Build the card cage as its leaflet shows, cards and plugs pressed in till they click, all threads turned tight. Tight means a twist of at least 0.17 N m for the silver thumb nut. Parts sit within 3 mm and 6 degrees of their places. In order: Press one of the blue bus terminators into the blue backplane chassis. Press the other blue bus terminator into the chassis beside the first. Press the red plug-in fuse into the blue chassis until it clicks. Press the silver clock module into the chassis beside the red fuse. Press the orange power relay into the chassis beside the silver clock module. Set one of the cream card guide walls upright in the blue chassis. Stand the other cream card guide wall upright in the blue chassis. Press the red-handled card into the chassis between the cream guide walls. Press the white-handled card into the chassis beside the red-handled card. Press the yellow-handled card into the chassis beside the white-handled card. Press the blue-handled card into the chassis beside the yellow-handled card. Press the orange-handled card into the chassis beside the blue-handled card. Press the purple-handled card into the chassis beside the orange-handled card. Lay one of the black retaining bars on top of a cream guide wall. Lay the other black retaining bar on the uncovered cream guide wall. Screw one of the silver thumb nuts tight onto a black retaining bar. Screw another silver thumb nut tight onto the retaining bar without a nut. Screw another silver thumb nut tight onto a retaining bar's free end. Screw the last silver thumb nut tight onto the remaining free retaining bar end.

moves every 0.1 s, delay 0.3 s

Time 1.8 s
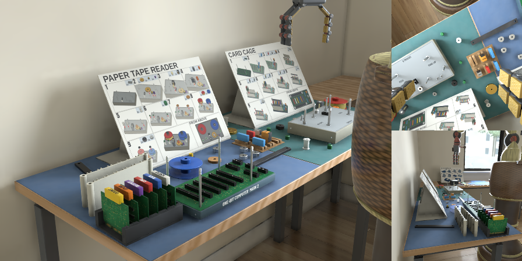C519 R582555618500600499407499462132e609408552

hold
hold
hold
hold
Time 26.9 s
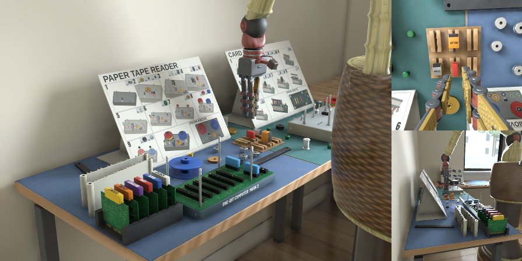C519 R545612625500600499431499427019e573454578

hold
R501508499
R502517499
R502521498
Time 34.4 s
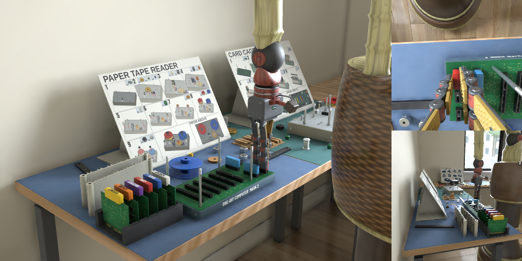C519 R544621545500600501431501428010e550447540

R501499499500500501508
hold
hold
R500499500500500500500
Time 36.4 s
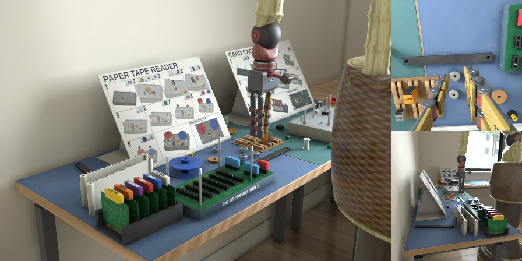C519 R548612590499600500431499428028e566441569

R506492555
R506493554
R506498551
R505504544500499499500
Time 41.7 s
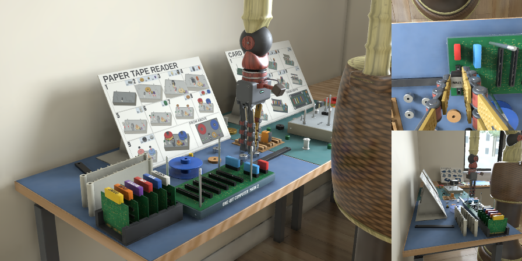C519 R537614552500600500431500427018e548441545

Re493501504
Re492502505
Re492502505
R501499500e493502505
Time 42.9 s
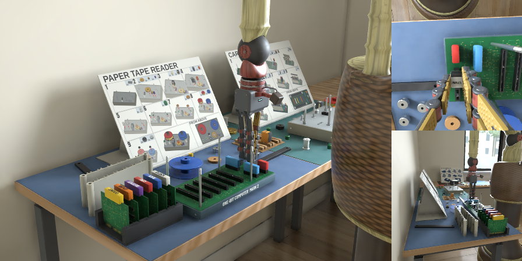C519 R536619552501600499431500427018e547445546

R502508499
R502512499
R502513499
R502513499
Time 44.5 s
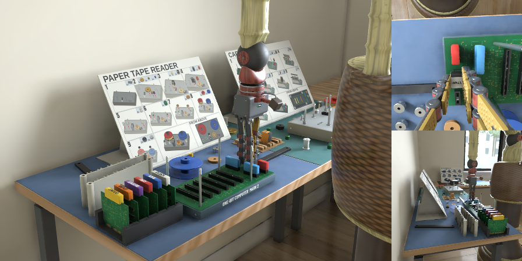C519 R536622552501600499431500427018e547448546

R502500499
R502498499
Re488500507
Re488500507
Re488500507
Re489500507
Re490500506
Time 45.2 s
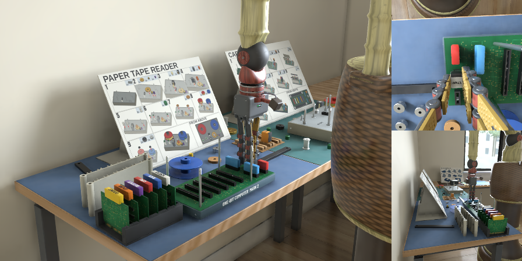C519 R536622552501600499431500427018e547448546

Re490500506
Re490500506
Re490501506
R501499500500500500510
R501499500500500500507
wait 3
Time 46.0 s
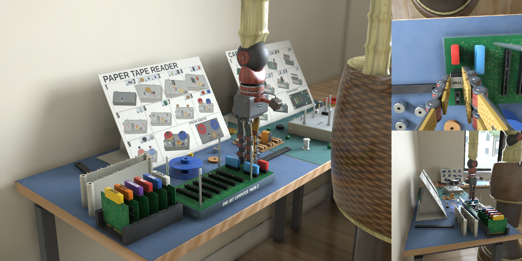C519 R536622552501600500431500427019e546448546

Re491502504
R502497499
R502488499
R502477501500500500504
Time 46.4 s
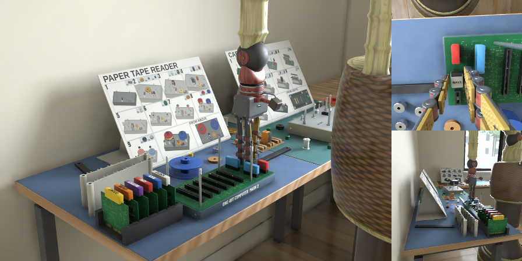C519 R536622553501600500431500427026e545448547

R505470510
R510470522
R514479538
R518491549
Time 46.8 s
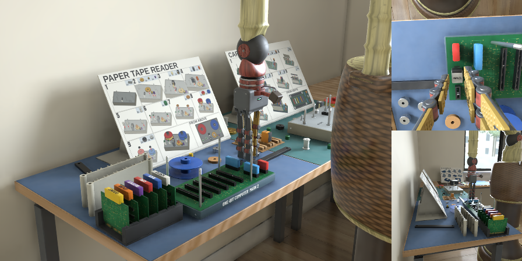C519 R537614554501600499431500427026e548441547

R519499555500500500500
R518499556
R519495554
R520491554501500500500
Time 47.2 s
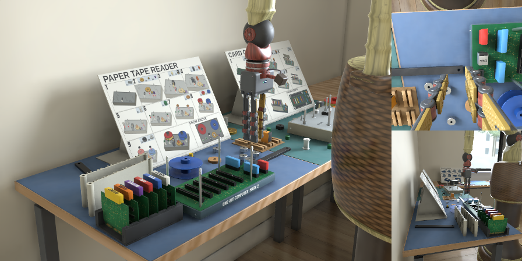C519 R542609570501600499431500427030e556437555

R519489554
R519489553
R518494550501500500500
R515501545
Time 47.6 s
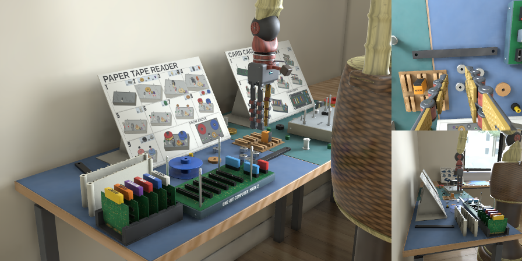C519 R551607595500600499431499427030e570437570

R510512527
R504517510
R501512500
R500503499
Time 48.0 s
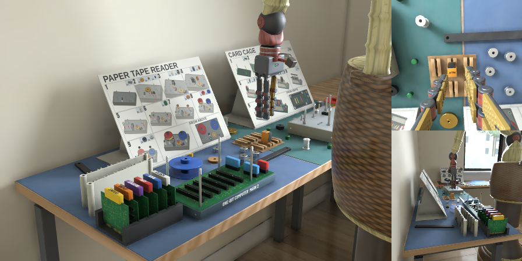C519 R557608613500600499431499427030e577441578

hold
hold
hold
hold
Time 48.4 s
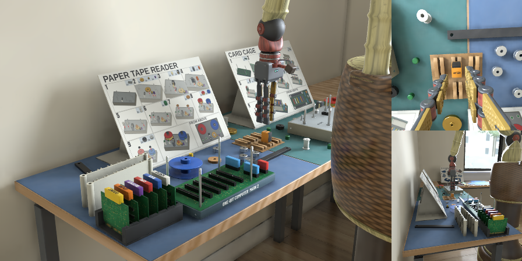C519 R557611613500600500431500427030e576444579

R501506500
R501514500
R502518499
R501516500
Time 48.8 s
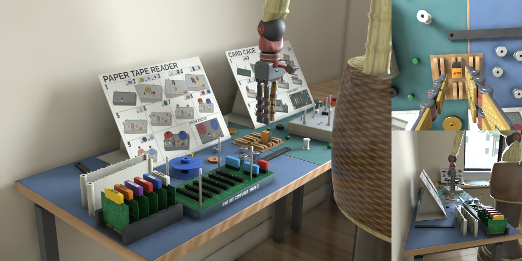C519 R557612614500600500431500427030e576445579

R501514499
R501512499
R501511499
R501510500
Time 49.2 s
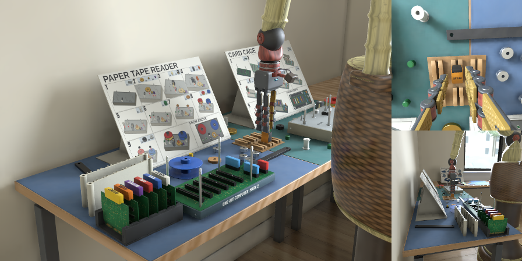C519 R557620614500600500431500427030e575451582

R501505500
hold
R501498499
hold
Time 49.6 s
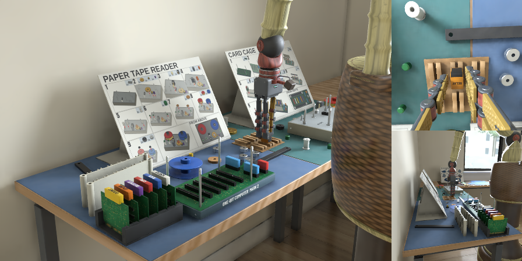C519 R557624614500600500431500427030e574455584

hold
hold
R501499500500500500470
hold
R501498499
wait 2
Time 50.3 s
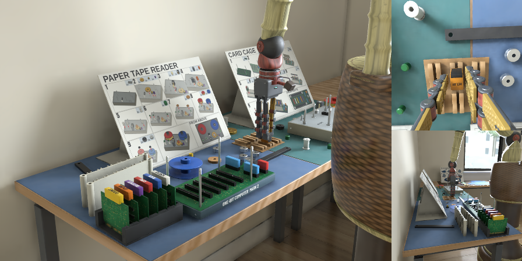C519 R557625614500600500431500427030e574456584

hold
hold
hold
hold
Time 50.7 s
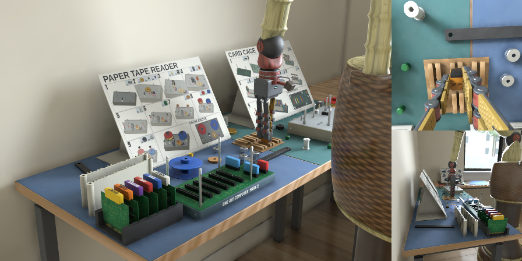C519 R557624613500600500431500427020e574455584

hold
R501493500
R501483500
R499472495
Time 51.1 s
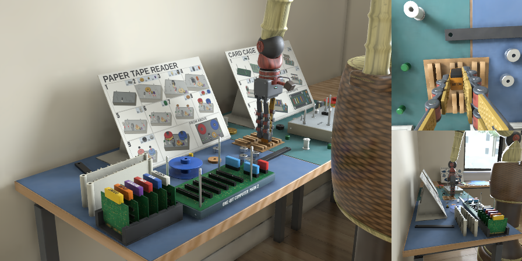C519 R557624614500600500431500427019e574455584

R495464487
R489466474
R482475462
R477487453
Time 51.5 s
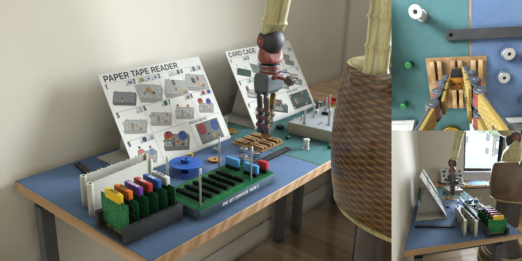C519 R556619613500600500431500427019e575450581

R475495450
R475499450
R475499450
R476497449
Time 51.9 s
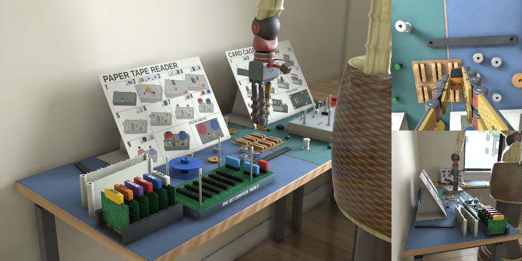C519 R548608596500600501431501427019e567439567

R476495450
R477496452
R478501456
R485509467499500501500
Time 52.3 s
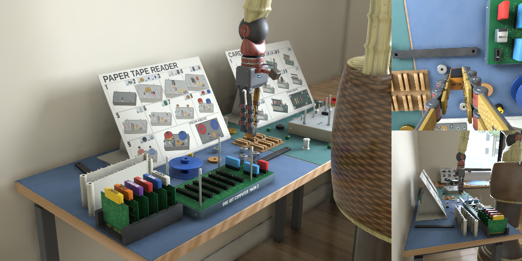C519 R537608576501600501431501427019e556437555

R493517484
R499516496
R501508501
hold
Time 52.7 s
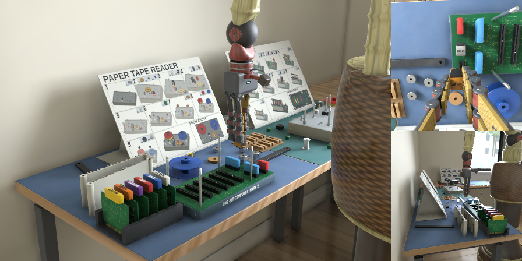C519 R529610560500600500431501427019e548440547

hold
hold
hold
R501502499
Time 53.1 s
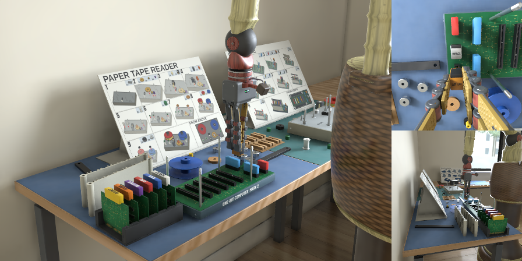C519 R529614560500600500431500427019e548442547

R500505499500501499500
R501506499
R501505500
R501505500
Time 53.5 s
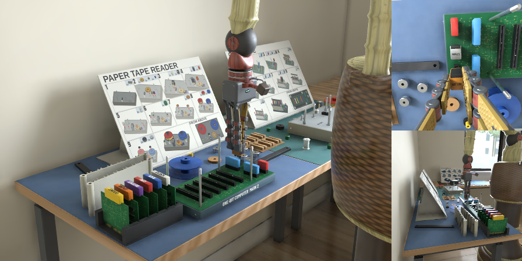C519 R529615560500600500431500428019e547443548

R501505500
R501508499
R501512499
R502514499
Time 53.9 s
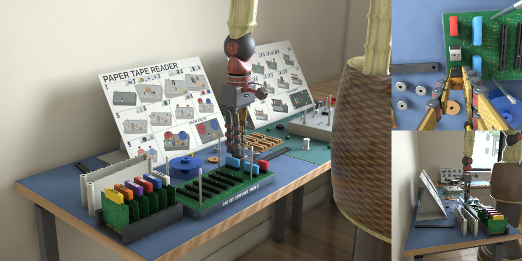C519 R528617560501600500431500428019e546445548

R502515499
hold
R502512499
R502508499
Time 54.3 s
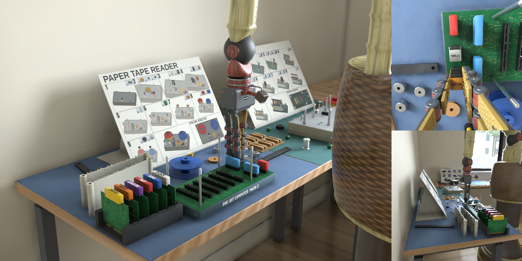C519 R528619560501600500431500428019e545447549

R502503499
hold
R502502499
hold
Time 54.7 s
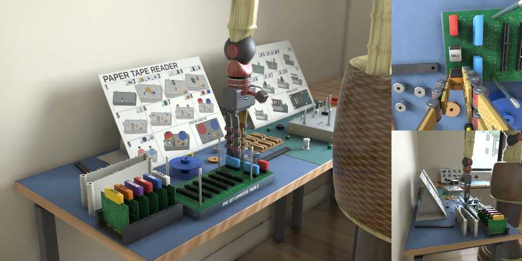C519 R528619560501600500431500428019e545447549

hold
R501500499
R501498499
hold
R501497499
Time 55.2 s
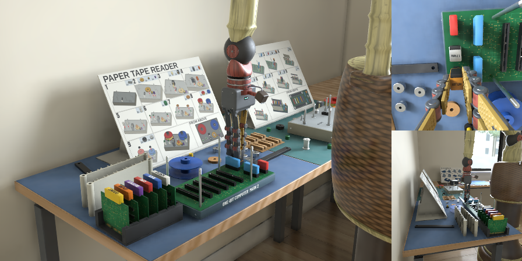C519 R528619560501600500431500428019e545446549

hold
hold
R501498499
R501499499499500500510
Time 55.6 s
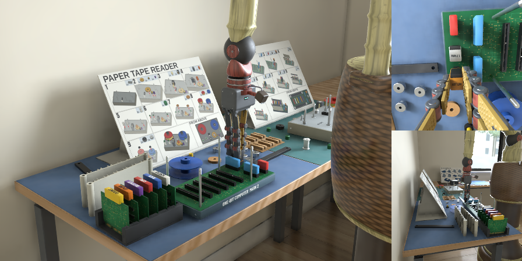C519 R528619560501600500431500428019e545446548

R501499499499500500508
hold
R501499499500500500500
hold
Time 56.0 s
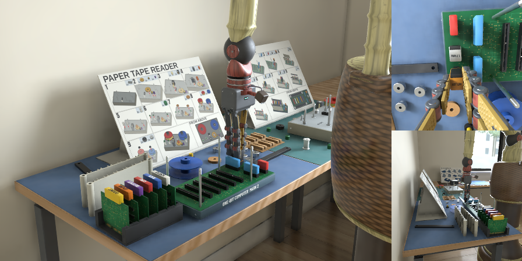C519 R528619560501600500431500428019e545446549

hold
R502496500
R502487500
R501476499
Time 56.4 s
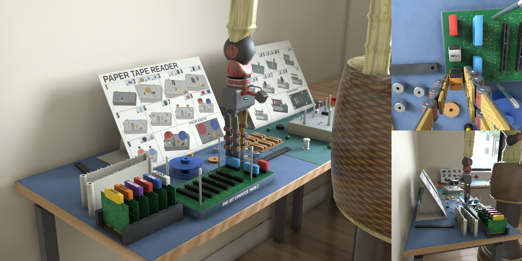C519 R528619560501600500431500428028e545446549

R498463498500504500500
R494455495500509500500
R482454489500515500500
R470460481500520500500
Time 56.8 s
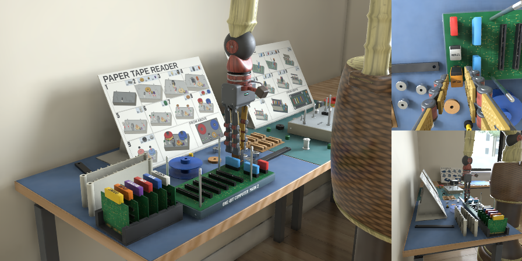C519 R528613560501600499430500428028e549439546

R459471475500524500500
R454480472499525500500
R452488471499526500500
R451492471499527501500
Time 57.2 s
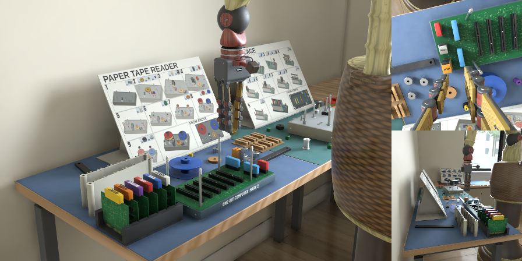C519 R519595554500600500416500446027e551427534

R452496470499528501500
R452497469500528501500
R453498469500528501500
R452497469500528501500
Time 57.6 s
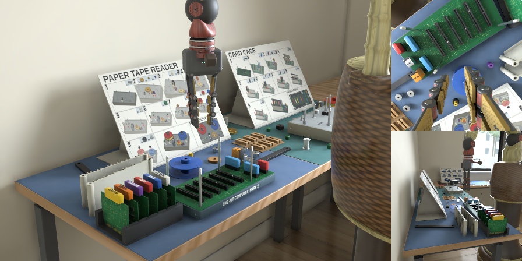C519 R501592544501600500403501477027e546428527

R451495470499527501500
R452494470499526501500
R452491470500525502500
R454491470500524501500
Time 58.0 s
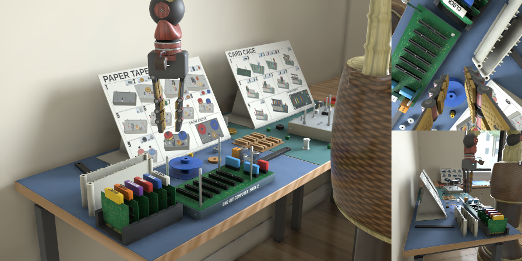C519 R481591531501600500401501517028e537433517

R456494472500521501500
R462501476500516501500
R477510485500509501500
R492516494
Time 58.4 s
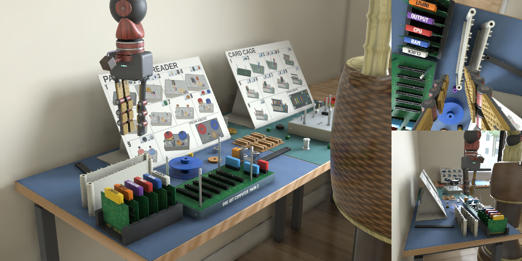C519 R458588517501600500416500555028e528442508

R501512499
hold
hold
hold
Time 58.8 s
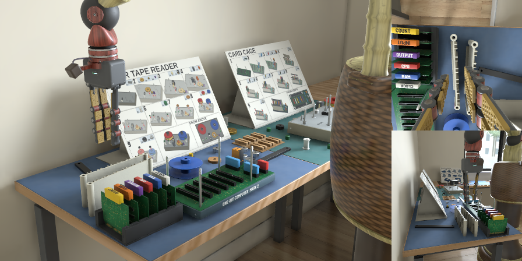C519 R449593512501600501423500564027e524449506

hold
hold
R501508499
R501518498
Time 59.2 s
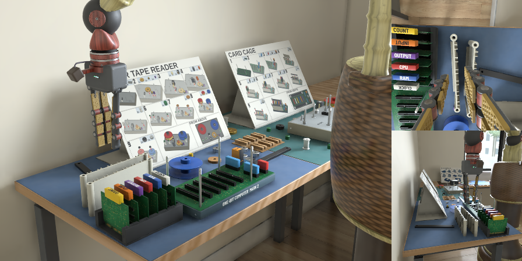C519 R449594512500600501423500564028e524449506

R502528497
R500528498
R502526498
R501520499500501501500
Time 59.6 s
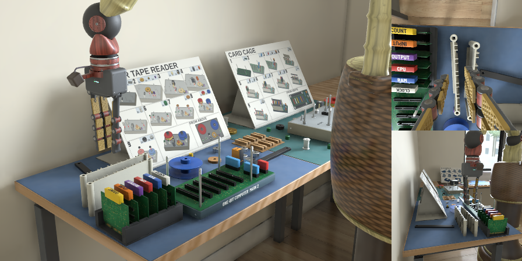C519 R449599512500600500423500564027e521454505

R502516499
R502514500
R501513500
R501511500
